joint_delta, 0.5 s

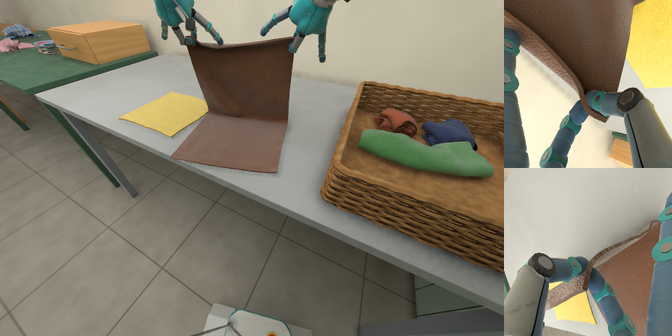R joints 78 8 -58 42 53 -50 -127, 687 35 233, 58 32 -75, -81 13 -57, 0, tips 0 -8 120, 83 0 119, 0 2 117, -75 0 122. L joints 75 51 -78 71 63 -50 47, 691 300 235, 62 0 -79, -79 2 -62, 0, tips 0 6 120, 76 0 122, 0 -5 120, -84 0 118. Torso joints 524. Base. Head 13 46. Camera 155 18 339, 68 15 -72, 22 -98 0

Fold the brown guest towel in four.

R455496458550422508574500t500519486i503500498m500480483r500500500 L453519483560426521584500t500481486i501500499m500527477r500500500 T504 B500500500
